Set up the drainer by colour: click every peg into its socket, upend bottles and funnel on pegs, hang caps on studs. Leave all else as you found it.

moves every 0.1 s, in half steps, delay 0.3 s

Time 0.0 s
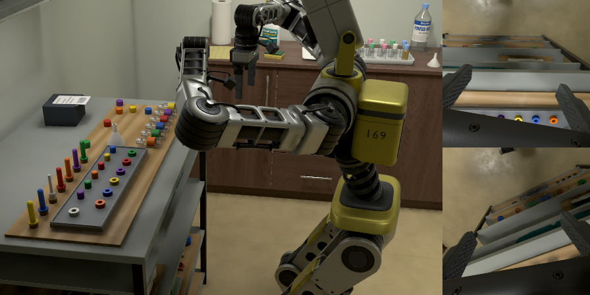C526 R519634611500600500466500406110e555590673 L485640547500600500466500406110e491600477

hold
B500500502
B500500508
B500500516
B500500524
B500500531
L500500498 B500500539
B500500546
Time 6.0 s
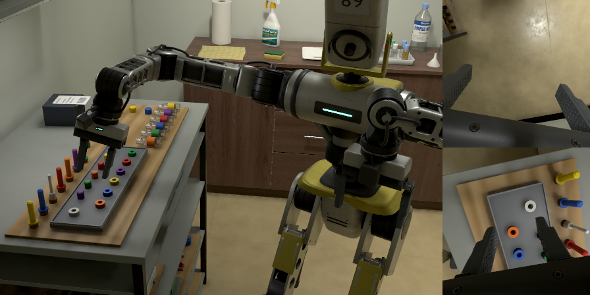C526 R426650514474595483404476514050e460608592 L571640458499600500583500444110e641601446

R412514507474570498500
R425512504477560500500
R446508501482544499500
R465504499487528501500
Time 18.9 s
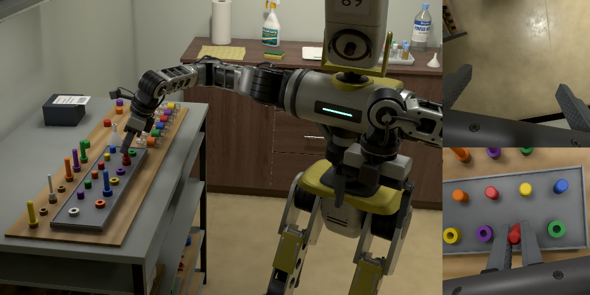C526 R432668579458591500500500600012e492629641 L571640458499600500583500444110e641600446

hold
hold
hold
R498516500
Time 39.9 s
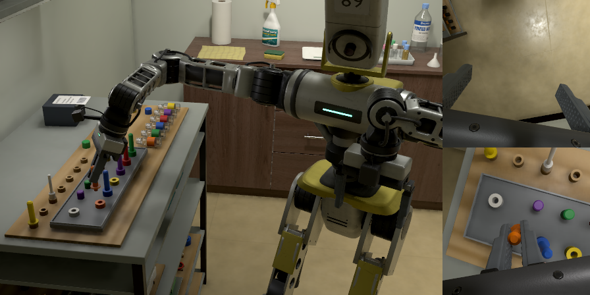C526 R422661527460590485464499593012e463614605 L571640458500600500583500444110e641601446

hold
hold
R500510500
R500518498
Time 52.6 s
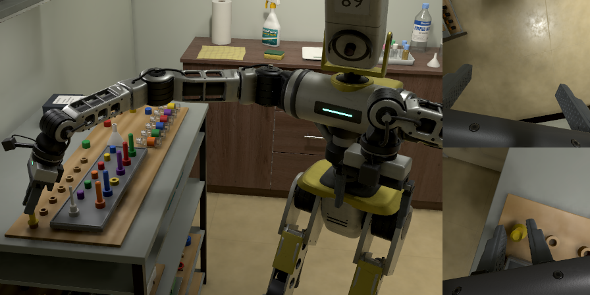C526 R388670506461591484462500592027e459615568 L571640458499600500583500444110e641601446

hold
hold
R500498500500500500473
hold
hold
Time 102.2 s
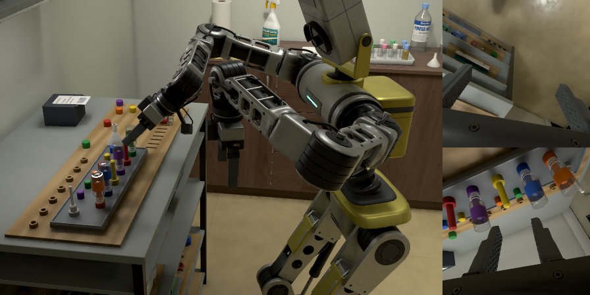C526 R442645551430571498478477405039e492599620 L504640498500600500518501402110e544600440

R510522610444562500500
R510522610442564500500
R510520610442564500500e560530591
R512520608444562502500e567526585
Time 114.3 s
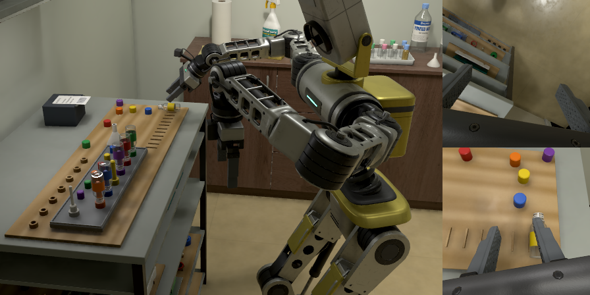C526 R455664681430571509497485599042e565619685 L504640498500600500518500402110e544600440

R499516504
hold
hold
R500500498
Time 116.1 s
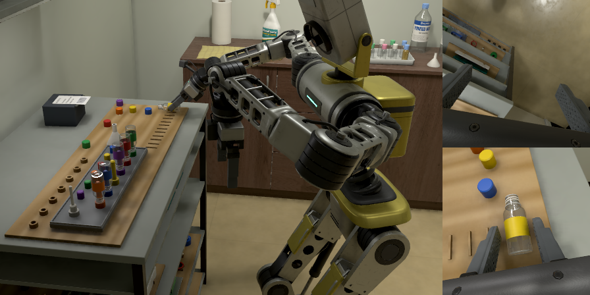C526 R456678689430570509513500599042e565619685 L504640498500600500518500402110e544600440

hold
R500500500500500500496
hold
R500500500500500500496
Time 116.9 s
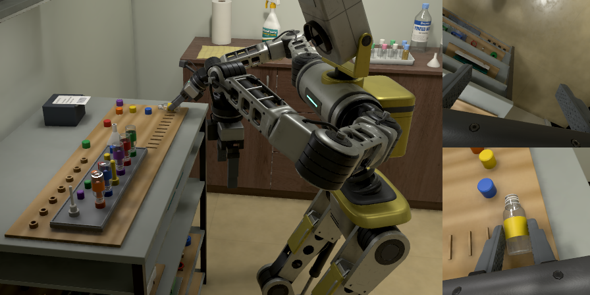C526 R457678689430570509513500599029e565619685 L504640498500600500518500402110e544600440

R500468500
R499442496502498499500
R499416489506494500500e513504499
R494412467515484498500e502506500
R487428437528470497500e485502500
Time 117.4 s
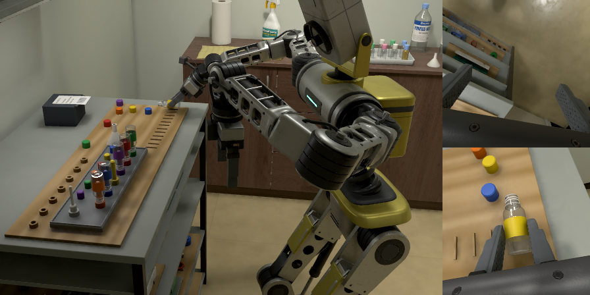C526 R457673688430571509513500599029e565619685 L504640498500600500518500402110e544600440

R481448411540456496500e471498501
R480466398547448493496
R480474392549446494500
R478478391551446494500
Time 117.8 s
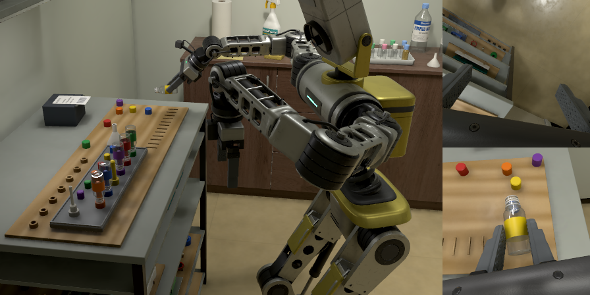C526 R455657679430570509496484599028e566619685 L504640498500600500518500402110e544600440

R478478391551446494500
R478478389549444496500
R480476390549444496500
R480478392550446496500
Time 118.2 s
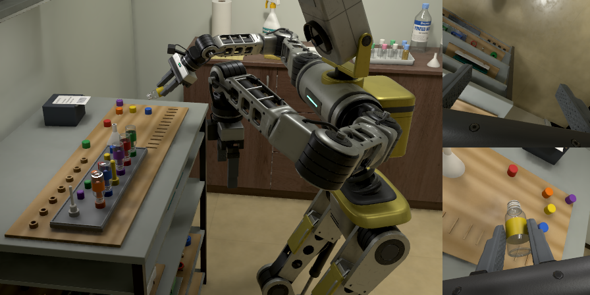C526 R451651659430571507463455581028e555618685 L504640498500600500518500402110e544600440

R478476391550446496500
R478476391548446498500e411482459 Le500502500
R480476392550446498500
R480476392550444498500
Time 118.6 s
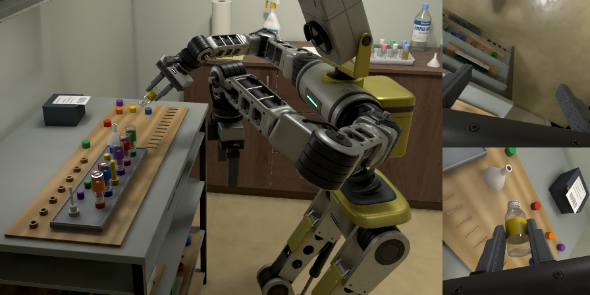C526 R446646632430571505433432531028e538617681 L504640498500600500518500402110e544600440

R480478390550444496500
R480478392550446498500
R480476392549446500500
R478476391549444500500e440462419
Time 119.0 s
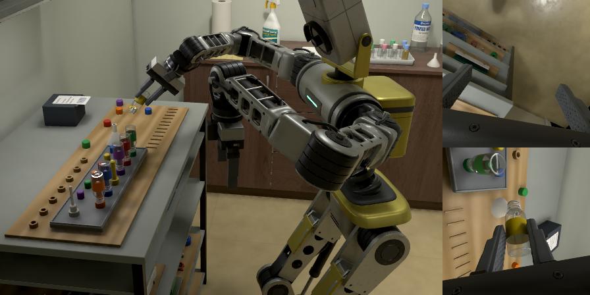C526 R441641608430571502431432476028e519613670 L504640498500600500518500402110e544601440

R478476391549444500500
R480476392549444500500
R482478392549444500500
R480476392549446500500
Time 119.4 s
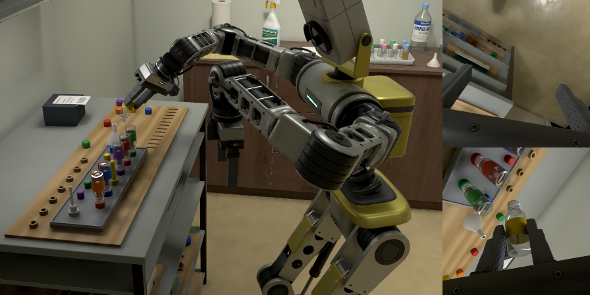C526 R437636585430571500450451428028e504607654 L504640498500600500518500402110e544600440

R482490401545450501500
R486512418539458502500
R489538444526470502500
R493562471514484501500
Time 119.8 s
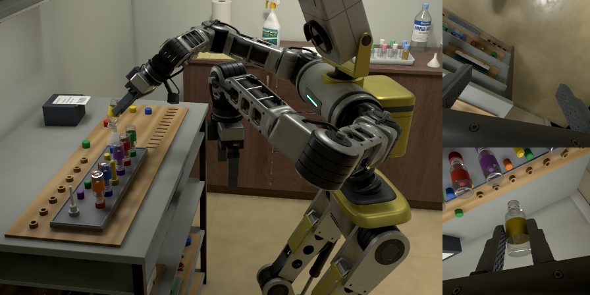C526 R433631561430572498485483403028e495599633 L504640498500600500518500402110e544600440

R496566491
R500552498500498500500
R502530500
hold
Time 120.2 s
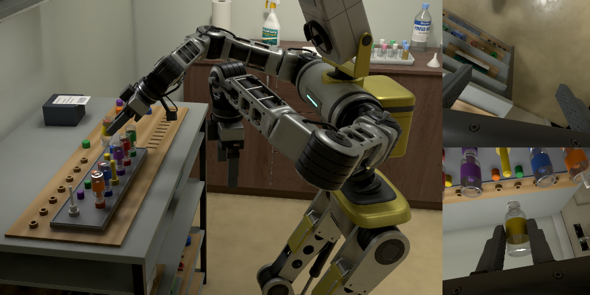C526 R431641551430572498504500400028e492600621 L504640498500600500518500402110e544600440

R500502500
R500500500
hold
R500500500501500496500
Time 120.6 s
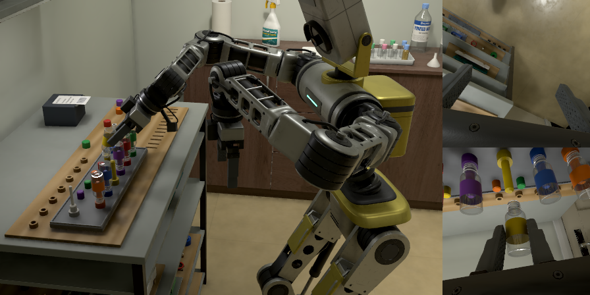C526 R431646551430571497504500400028e491604621 L504640498500600500518500402110e544600440

R502500500502500492500
R502498499501500486500
R504498501501500480500
R504498501500500477500
R504498501499500479500
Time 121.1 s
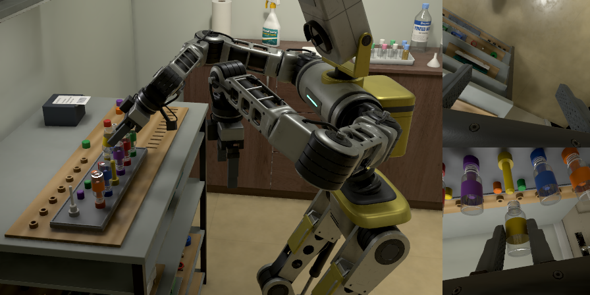C526 R431646551433574498504501400028e491604621 L504640498500600500518500402110e544600440

R504500501501500482500
R502500500501500488500
R502500499501500494500
hold
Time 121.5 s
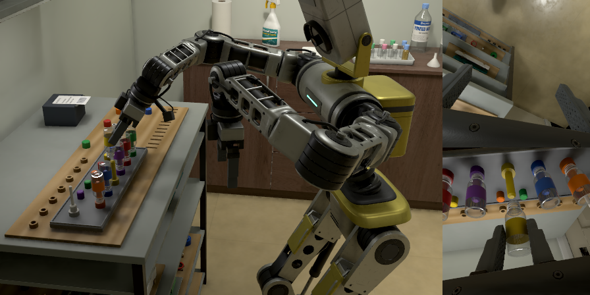C526 R432646551446584498504500400028e491603619 L504640498500600500518500402110e544600440

hold
hold
R498510501
R498520501
R500526502
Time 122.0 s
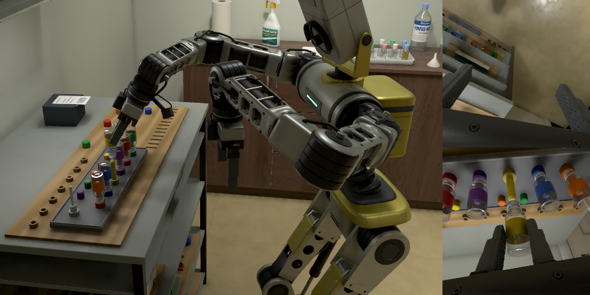C526 R432646551449586498504500400028e491603617 L504640498500600500518500402110e544600440

R500526500
R500536500
R500544500
R500546500
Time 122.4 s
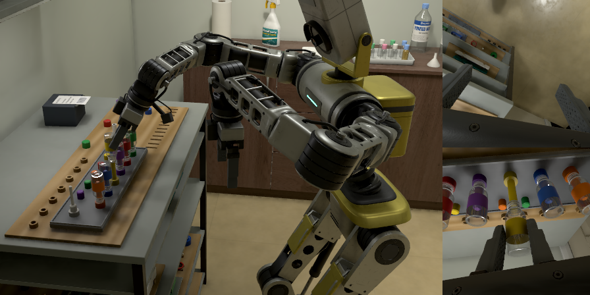C526 R432649551449586498504501400028e491605618 L504640498500600500518500402110e544600440

R500540500
R500530500
R500522500
hold
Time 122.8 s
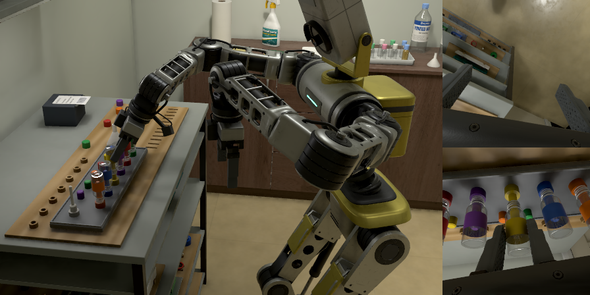C526 R432659551449586498504501400028e490609618 L504640498500600500518500402110e544600440

hold
R500502500500500498511
hold
hold
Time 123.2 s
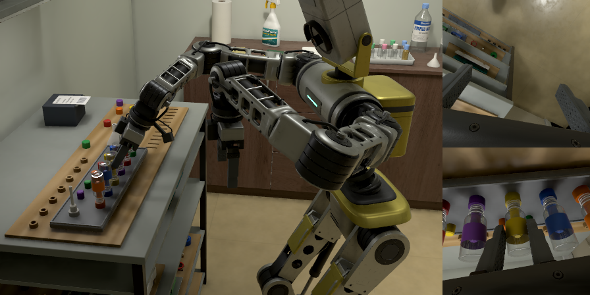C526 R432663551449586498504500400028e490611618 L504640498500600500518500402110e544600440

hold
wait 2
R500482500
R500462500
R500444500
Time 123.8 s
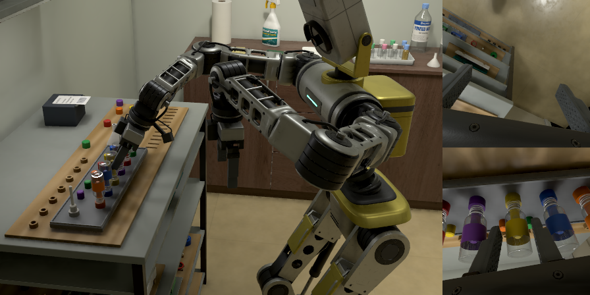C526 R432663551450586498504501400039e490611618 L504640498500600500518500402110e544600440

R500440500
R500448500
R500466500
R500484500
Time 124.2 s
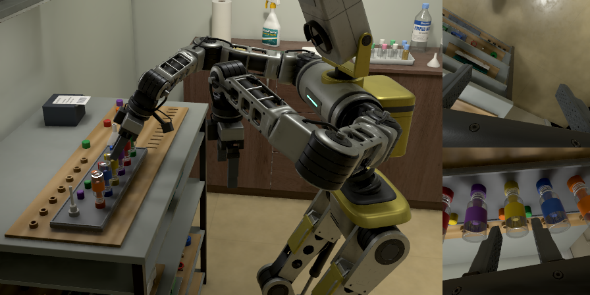C526 R432654551450586498504500400039e490608618 L504640498500600500518500402110e544600440

hold
R500500500
hold
B500500501
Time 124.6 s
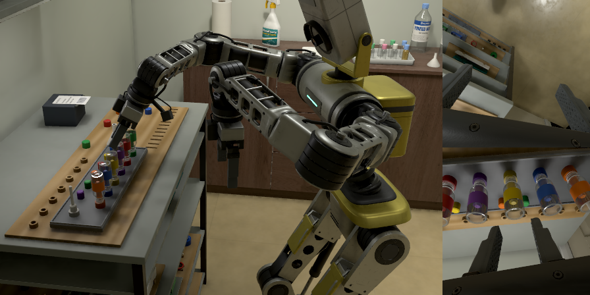C526 R432648551450586498504500400039e491604617 L504640498500600500518500402110e544600440

B500500508
B500500521
R500500498 L500500498 B500500536
R501500496 B500500549
B500500560
R500500498 L502500499 B500500567
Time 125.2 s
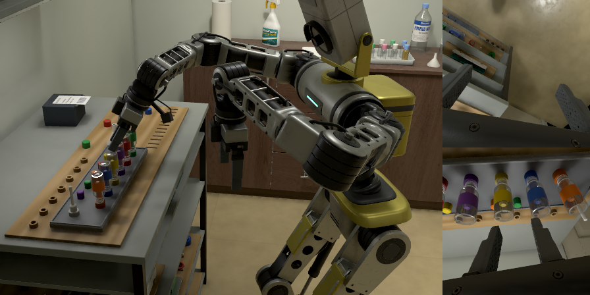C526 R432648545450586496509500400039e489604615 L506640495500600500522500402110e547600439

B500500571
R500500498 B500500572
B500500570
B500500564
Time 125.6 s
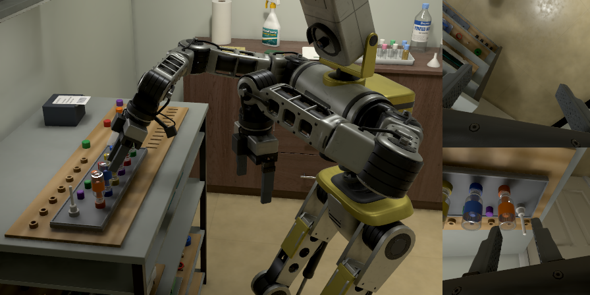C526 R437648517451586487527501404039e481604597 L520640481500600500539500408110e568600434

B500500555
R500498502 B500500543
L498500501 B500500529
R497500503 B500500514
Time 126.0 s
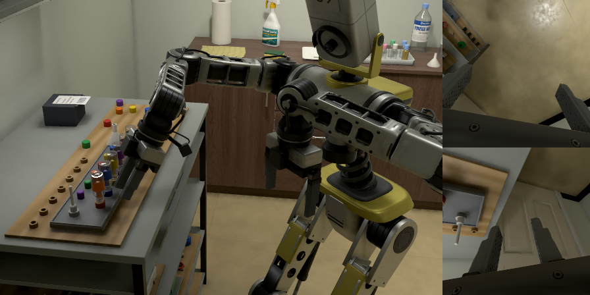C526 R449648487455586478545501411039e475604574 L537640470499600500557501418110e594600433

L498500501
hold
hold
hold
